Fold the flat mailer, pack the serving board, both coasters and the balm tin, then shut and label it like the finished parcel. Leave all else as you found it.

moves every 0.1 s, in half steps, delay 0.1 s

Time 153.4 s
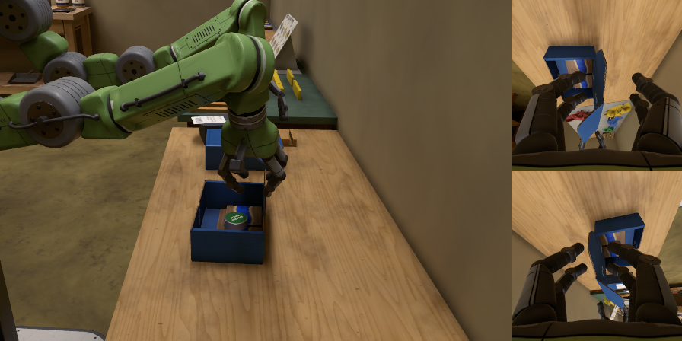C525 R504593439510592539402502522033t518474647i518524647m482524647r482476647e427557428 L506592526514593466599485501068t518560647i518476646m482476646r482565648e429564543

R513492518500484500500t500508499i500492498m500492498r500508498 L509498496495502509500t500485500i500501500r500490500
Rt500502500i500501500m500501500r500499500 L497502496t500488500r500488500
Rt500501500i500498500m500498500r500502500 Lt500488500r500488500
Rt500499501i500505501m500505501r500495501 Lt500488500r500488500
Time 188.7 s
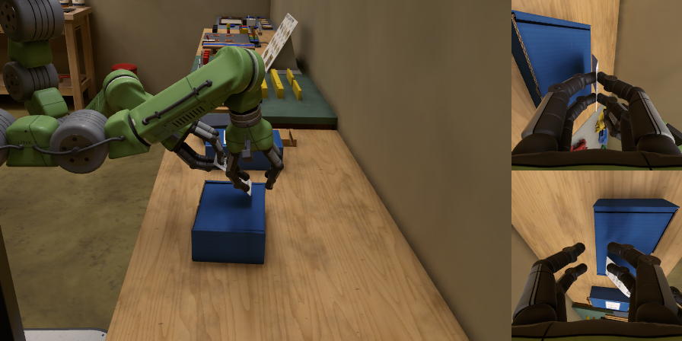C525 R506607466517595524401517502032t518476647i518523646m482524646r482476647e425579447 L484606490581559499559419498000t519505646i518495646m482495646r482506646e379611531

Lt500483490m500522487r500478487 B509475501
B505484500
B502493500
hold
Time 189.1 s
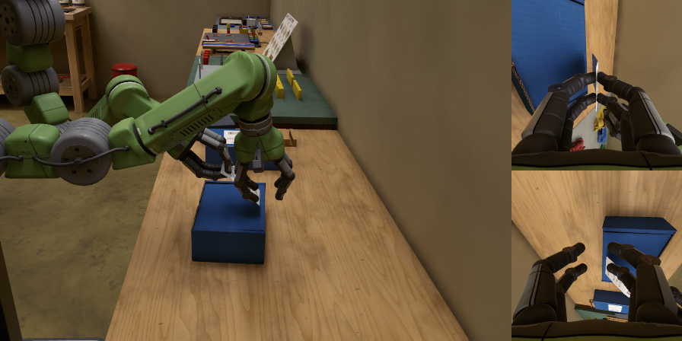C525 R510607457517596524401517502032t518476647i518523646m482524646r482476647e429579436 L488606481581559499559419498000t519505646i518495646m482495646r482506645e384611520

hold
hold
hold
hold
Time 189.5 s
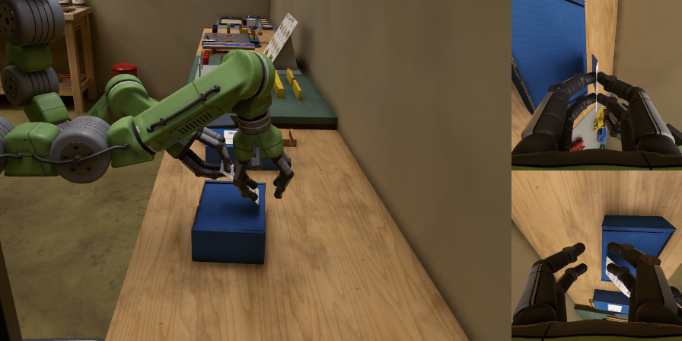C525 R510606458517596524402517502032t518476647i518523646m482524646r482476647e429579436 L488606482581559499559419499000t519505646i518495646m482495646r482506645e384611520

hold
hold
hold
R500510525506498506500 L495514502
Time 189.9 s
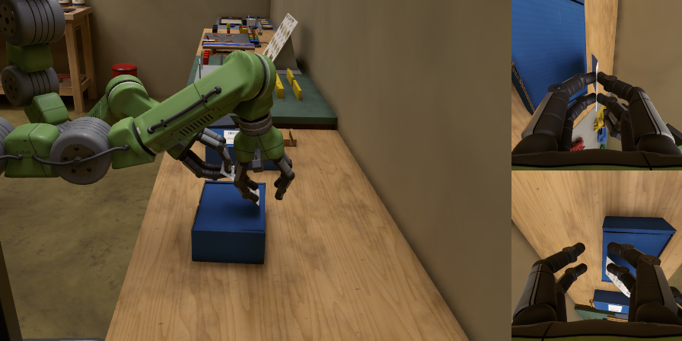C525 R510606457517596524401517502032t518476647i518523646m482524646r482476647e430579435 L488606481581559499559419499000t519505646i518495646m482495646r482506645e384611520

R503524545511498508500 L494530499
R503532554511498508500 L492536498
R501530553510498507500 L489534499
R496530550506500506500 L486530501
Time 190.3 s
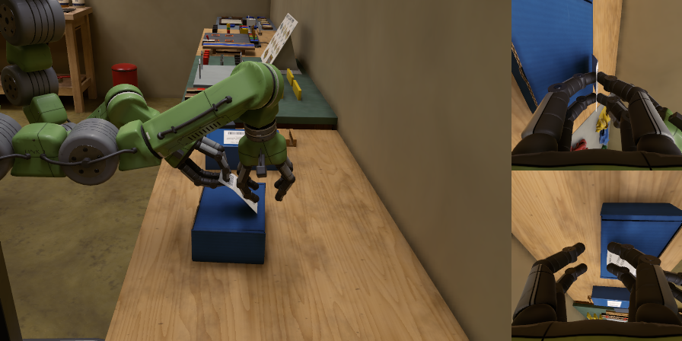C525 R511612466511595530401511502032t518476647i518523646m482524646r482476647e432581437 L487612481581559499559419499000t519505646i518495646m482495646r482506645e382613521

R492530548503500504500 L483528502
R491530545 L484526500499498502500
R493528542 L487524500500500504500
R495528538 L488524501500500509500
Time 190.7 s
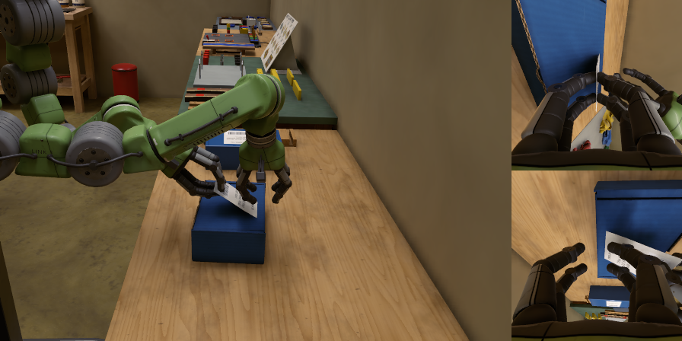C525 R510617475508594532400508501032t518476647i518523646m482524646r482476647e433583441 L484617481581559499559419499000t519505646i518495646m482495646r482506645e378614523

R494528533 L490520501501500512500
R493524526 L493514501501500512500
R495518518 L494510499501500510500
R497516510 L496506500
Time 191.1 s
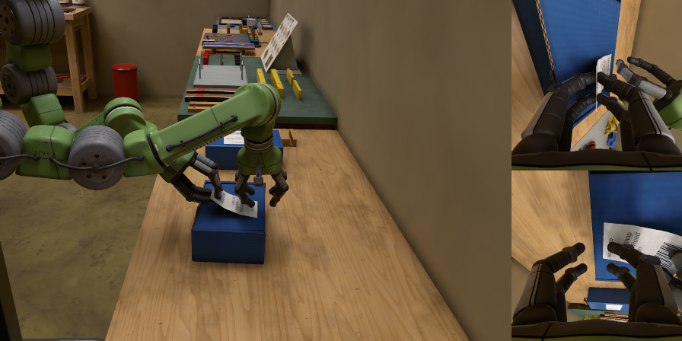C525 R509624483509594532400509502032t518476647i518523646m482524646r482476647e432586444 L482622481576565499565424499000t519505646i518495646m482495646r482506645e378614523

R495516504 L498500499499500502500
R495520502
R496524503
R497524501
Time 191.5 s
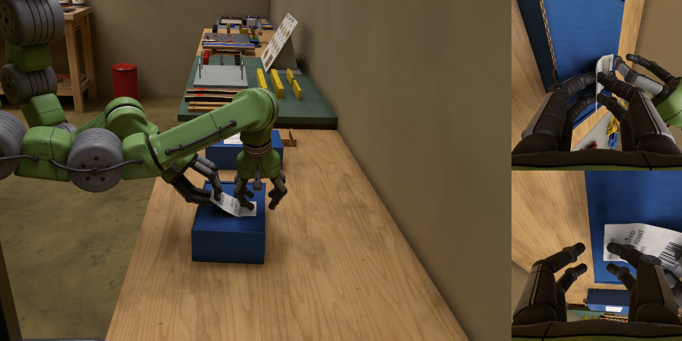C525 R508626484509594532400509502031t518476647i518523645m482524646r482476647e431588444 L482623481575567499567425499000t519505646i518495646m482495646r482506645e379614523

Ri500502503
R500520500i500503504
Ri500504505
L500500500
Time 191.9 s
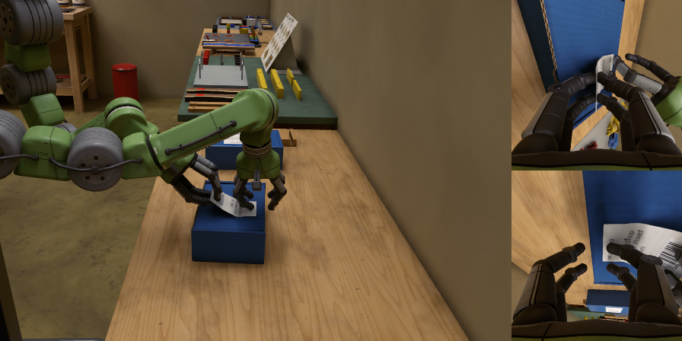C525 R508627484509594532400508502030t518476647i518522644m482524646r482476647e431588445 L482623481575567499567425499000t519505646i518495646m482495646r482506645e379614523

Ri500505505
hold
Ri500506505
L502500501
